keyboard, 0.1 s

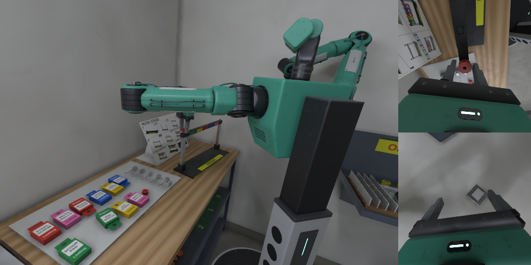R 612 56 1164, 69 57 44, -67 74 9, 110. L -60 333 1035, 0 100 0, 64 0 -77, 41. Base. Camera 608, 3 31 95, 100 -9 0

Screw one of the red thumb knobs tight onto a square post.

L> d1 x15
